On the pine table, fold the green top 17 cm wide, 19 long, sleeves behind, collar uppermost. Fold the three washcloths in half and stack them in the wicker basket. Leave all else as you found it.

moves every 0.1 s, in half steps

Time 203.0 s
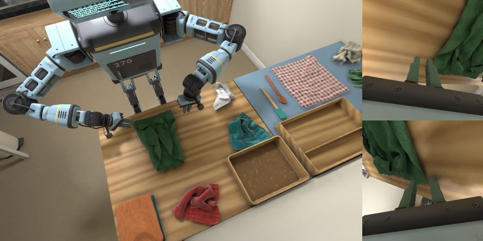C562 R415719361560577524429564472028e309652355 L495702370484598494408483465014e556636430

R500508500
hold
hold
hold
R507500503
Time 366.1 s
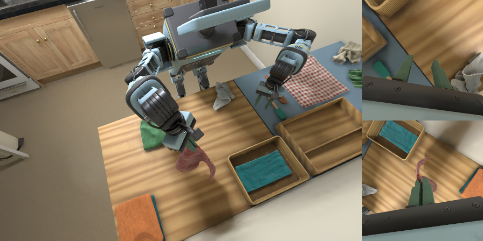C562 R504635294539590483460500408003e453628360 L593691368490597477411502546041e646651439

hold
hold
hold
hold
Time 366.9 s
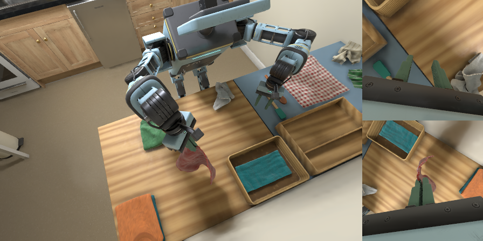C562 R504635294539590483460500408003e453628360 L593691368490597477411502546041e646651439

hold
hold
hold
hold
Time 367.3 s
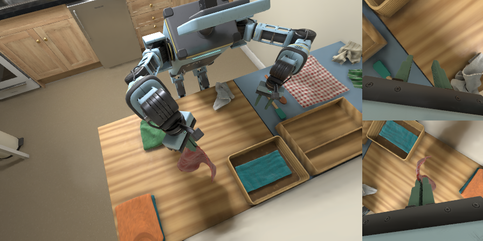C562 R504635294539590483460500408003e453628360 L593691368490597477411502546041e646651439

hold
hold
hold
hold
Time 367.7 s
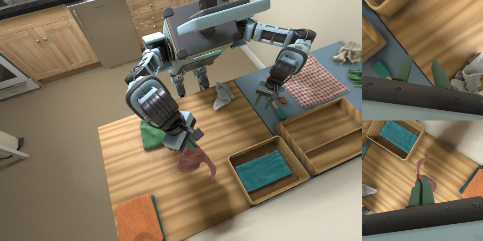C562 R504635294539590483460500408003e453628360 L593691368490597477411502546041e646651439

hold
hold
hold
hold
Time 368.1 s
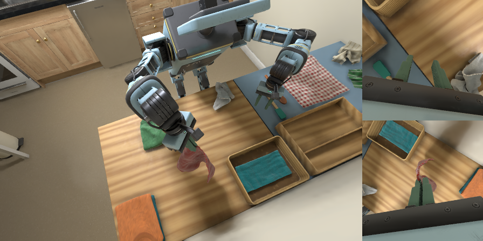C562 R504635294539590483460500408003e453628360 L593691368490597477411502546041e646651439

hold
hold
hold
hold
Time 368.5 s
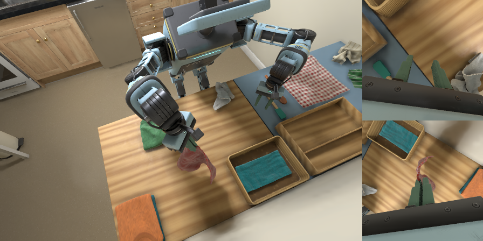C562 R504635294539590483460500408003e453628360 L593691368490597477411502546041e646651439

hold
hold
hold
hold
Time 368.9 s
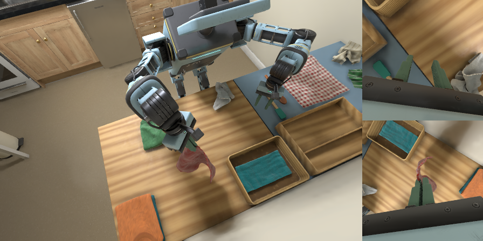C562 R504635294539590483460500408003e453628360 L593691368490597477411502546041e646651439

R495504490499500497500
R489510479498500495500
R487516473498500495500
R490516477498500495500
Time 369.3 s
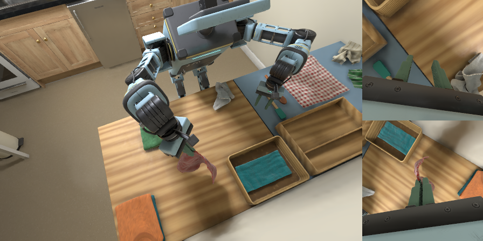C562 R502637289542589482460500408003e453629360 L593691368490597477411502546041e646651439

R503518503498500499500e473512498
R513522533501500503500
R518526548502500505500
R520528548504500506500
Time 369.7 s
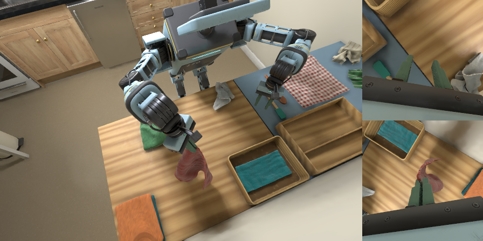C562 R504642296540590482460500408003e445633359 L593691368490597477411502546041e646651439

R522536549502500507500
R523546552500500506500
R521550551500502506500
R521552551500502506500
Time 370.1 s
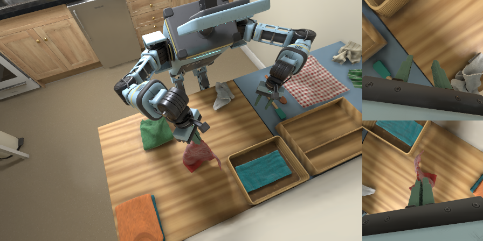C562 R509652307535592481459497409003e438639359 L593691368490597477411502546041e646651439

R523552550498500506500
R523550550498500506500e480514503
R522552549500502506500
R520554548500502506500
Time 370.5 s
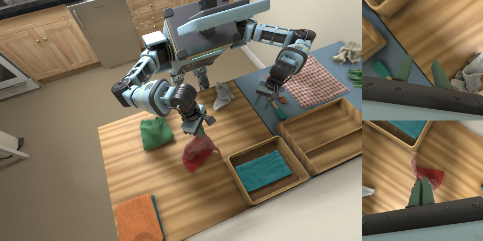C562 R513661316531593479458494410003e433643359 L593691368490597477411502546041e646652439

R520556548500500506500
R520556547500500506500
R522556547499502508500
R522554547497502507500
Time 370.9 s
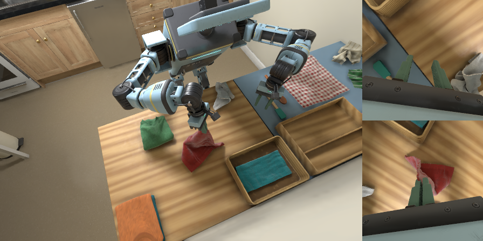C562 R518674326526594478457491410003e433647359 L593691368490597477411502546041e646651439

R522554549498500506500
R520554548500500506500
R520556548499502508500e517508494
R522556547499502508500
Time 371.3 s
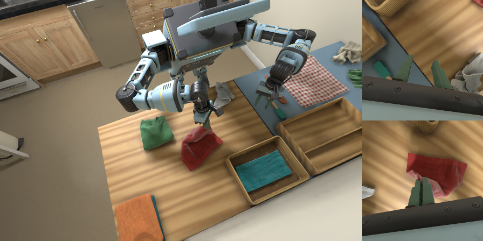C562 R523687338520595476457487411003e435650358 L593691368490597477411502546041e646651439

R520554547497500507500
R520554547497500507500
R519552546496502509500
R520552547498502510500
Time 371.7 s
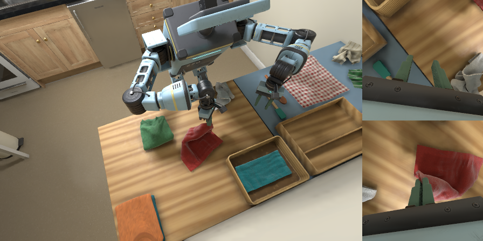C562 R527698348514596474457482412003e441653356 L593691368490597477411502546041e646651439

R519552544496502509500
R519552544496502509500e542512493
R519552544496500509500e545510494
R519548544496500509500
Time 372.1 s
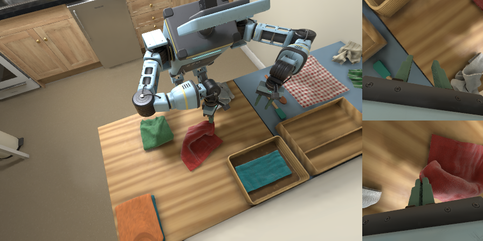C562 R531710358507596471457477412003e451656354 L593691368490597477411502546041e646651439

R517544539497502507500
R514538531498502506500
R513536527498500506500
R512532524498500506500
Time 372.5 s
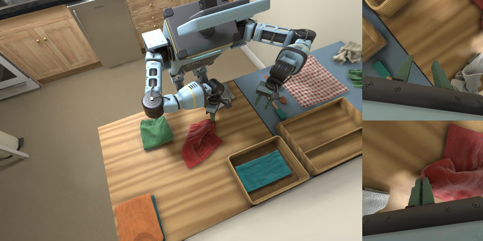C562 R534718364503595469458473413003e460660354 L593691368490597477411502546041e646651439

R507520516
R502506505
hold
hold
R497496501497494497500 L475508482501494503500
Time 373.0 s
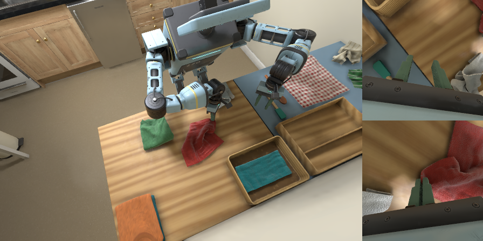C562 R535720366502595469458473414003e462662354 L593691368490597477411502546041e646651439

R496492500497490492500 L449516461500490504497
R493492497495488490500 L435520451500488504500
R494492498494488489500 L437520452500488504500
R496492500493488491500 L438520454500488504500e454502448
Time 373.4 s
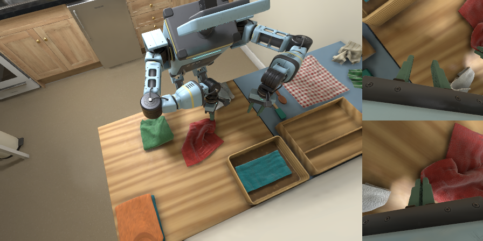C562 R534718366511594466463472411003e457662354 L581695359489597477408498539038e638653428

R496492500495488492500 L438518455500488504500e449500448
R494492498495488490500 L439518453500488504500e450506453
R494492500494488489500 L439518453500488504500e445506453
R494490500494488489500 L439518453500488504500
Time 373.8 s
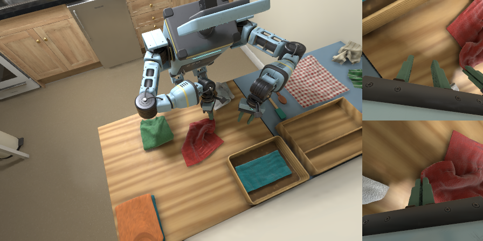C562 R533716366521591464469471410003e451661354 L568699349488597477405495530038e627654417

R494490500495488492500 L440520455499488504500
R494492500495488492500 L446528462499488502500
R496492500495488490500 L454530469501486498500
L457534473501486496500
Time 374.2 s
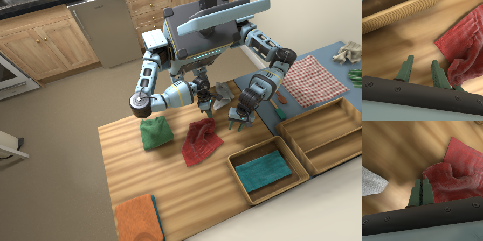C562 R531714365530588462475469408003e444662355 L556704340489597477402494521038e615656409

R500498500499498497500 L457534473500488496500
L457534473499488497500
L461532474499488497500
L474520484501492498500
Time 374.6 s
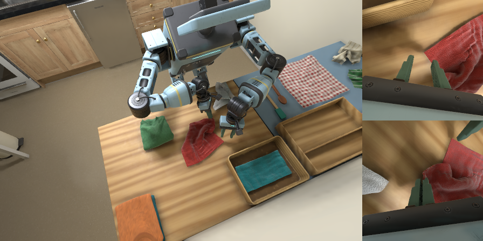C562 R532714365532587462475469408003e443662355 L547711334493597476401496512038e603660404

Le485496494
L500500500
hold
hold
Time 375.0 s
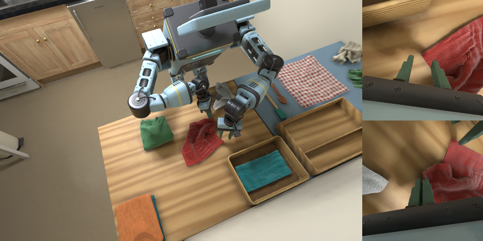C562 R532714365532587462475469408003e443662355 L546712334494597476401497511038e601659404

hold
L495510496503498497503
L490520492506498496504
L485526490508498495500
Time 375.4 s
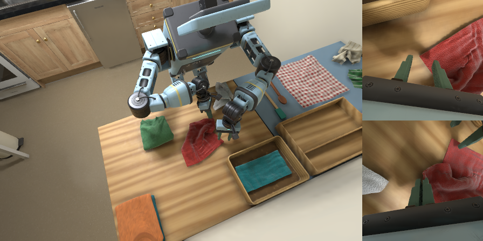C562 R531714365532587462475469408003e443662355 L545714333496598478400498510042e598660403

L487524490508498495500
L492524493
L499524497503500499500
L502524501
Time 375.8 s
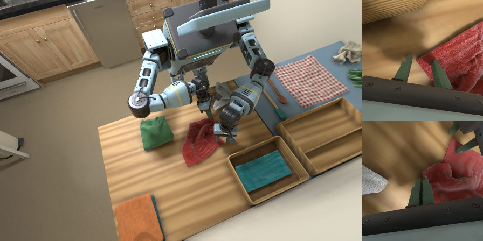C562 R531714365532587462475469408003e443662355 L543719331498598483400500509042e592663401

L500522500500500500490
L496514499
L494504500500500500488
L494504500
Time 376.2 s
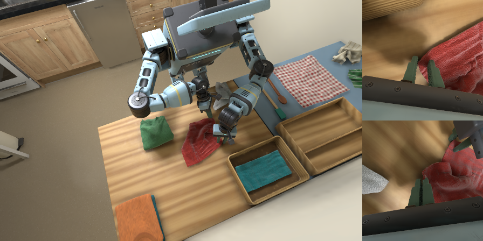C562 R531714366532587462475469408003e443662355 L542722331498598483400500509022e591664401

L494504500500500500490
L492504499
L494504500500500500494
L494504500500500500494
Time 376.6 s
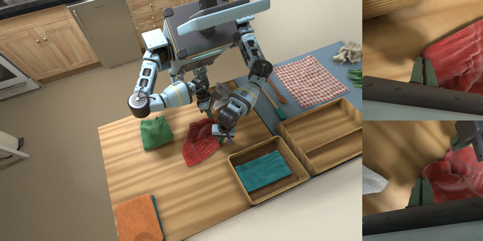C562 R531714366532587462475469408003e443662355 L541722331498598483400499509005e590664401

L496504500
hold
hold
L498504499
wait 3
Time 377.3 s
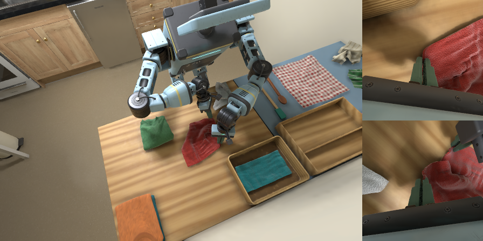C562 R531714366532587462475469408003e443662355 L540722331498598483400500509004e590664401

R487488495501492503500 L504484500497494501500
R475478488502484505500 L508464501497486503500
R469472486504482506500 L513452501496484505500e523470502
R471474487505482504500 L513452501497484507500
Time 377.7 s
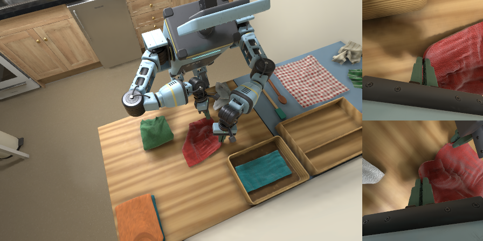C562 R528711364532588465483469406003e436659357 L541717331498598481400498503004e593661401

R469470481503482503500e446474518 L513456499497480507500
R466470476502482505500 L513460499496478509500
R465470474500482504500 L513460499496478509500
R465470474500482504500 L514462497496476509500
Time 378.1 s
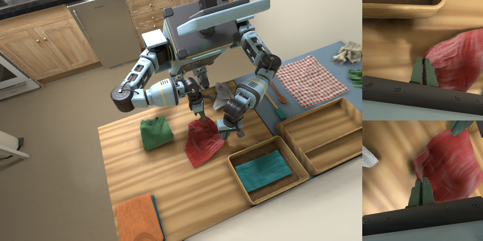C562 R520704359534590472498471404003e425654361 L545707331494597477401491486004e598657403

R463470473500482504500 L511462498496476509500
R466468472500482504500 L513462499496476509500
R471466463500482506500 L513460494498478510500
R477464455498482506500 L513460490498480510500
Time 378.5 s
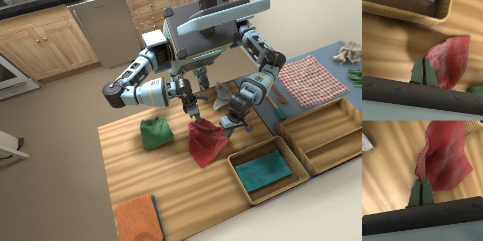C562 R513697352534591477512471405003e417652365 L547698331492596474406484470004e601654404

R479464449497482503500 L513460490496482509500
R479464449497484503500 L512460492497480507500e509478505
R479462449496484505500 L512460492497480507500e507476505
R480462447496484505500 L513458490496480509500e509482505
